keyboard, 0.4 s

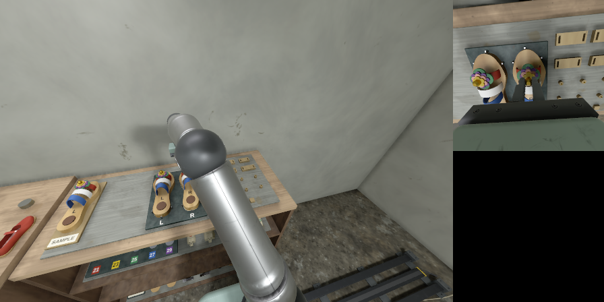R -198 499 552, 0 100 0, 97 0 25, 13. Base. Camera 624, 0 60 80, 100 0 0

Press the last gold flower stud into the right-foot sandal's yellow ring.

> d1 f18 w1 x13
